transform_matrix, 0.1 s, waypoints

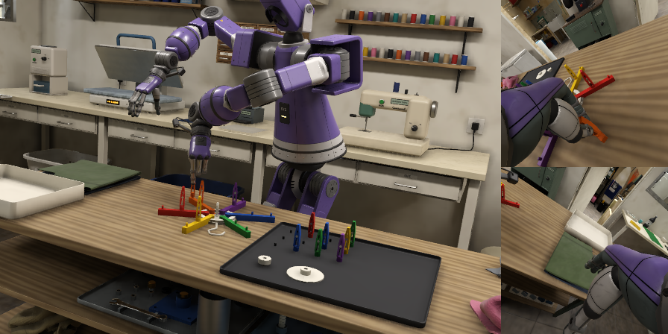R 370 -389 222, 0 0 -100, 95 30 0, 96, tips 15 -12 123, 21 106 124, 4 106 125, -13 107 122. L 428 31 76, 4 1 -100, -49 -87 -3, 0, tips 15 -36 124, 16 -56 126, 6 -45 63, -10 -37 59. Base. Camera 1321 1367 489, -63 -75 -22, -78 62 9
right matrix: -0.297 0.955 0.000 0.370 0.955 0.297 -0.002 -0.389 -0.002 -0.001 -1.000 0.222; gripper: 0.096; thumb: 0.015 -0.012 0.123; index: 0.021 0.106 0.124; middle: 0.004 0.106 0.125; ring: -0.013 0.107 0.122
left matrix: 0.869 -0.493 0.039 0.428 -0.494 -0.869 0.012 0.031 0.028 -0.030 -0.999 0.076; gripper: 0.000; thumb: 0.015 -0.036 0.124; index: 0.016 -0.056 0.126; middle: 0.006 -0.045 0.063; ring: -0.010 -0.037 0.059
base: 0.000 0.000 0.000

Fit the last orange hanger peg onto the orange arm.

right matrix: -0.297 0.955 0.000 0.370 0.955 0.297 -0.004 -0.389 -0.004 -0.001 -1.000 0.222
left matrix: 0.872 -0.489 0.031 0.427 -0.489 -0.872 0.008 0.031 0.023 -0.022 -0.999 0.067; gripper: 0.001; thumb: 0.021 -0.068 0.109; index: 0.023 -0.024 0.109
base: 0.000 -0.001 0.000
